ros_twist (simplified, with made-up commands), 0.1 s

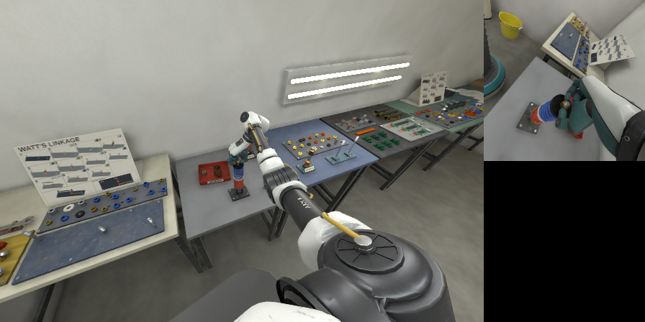R 561 -337 246, 0 0 -100, 24 97 0, 9, tips 18 30 106, 18 64 108, 6 43 74, -10 40 66, -21 39 59. Base. Head -32 43. Camera 64 -49 806, 62 -39 -68, -53 -85 0

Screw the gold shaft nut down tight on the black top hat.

twist: {linear: {x: -0.006, y: -0.001, z: 0.000}, angular: {x: 0.01, y: 0.02, z: -0.14}}
gripper: {position: 0.006}
thumb: {thumb_x: 0.000, thumb_y: 0.000, thumb_z: 0.000}
index: {index_x: 0.002, index_y: -0.017, index_z: 0.000}
middle: {middle_x: 0.000, middle_y: 0.000, middle_z: 0.000}
ring: {ring_x: 0.000, ring_y: 0.000, ring_z: 0.000}
little: {little_x: 0.000, little_y: 0.000, little_z: 0.000}
cmd_vel: {linear: {x: 0.000, y: 0.000}, angular: {z: 0.00}}
head: {pan: 0.00, tilt: 0.00}
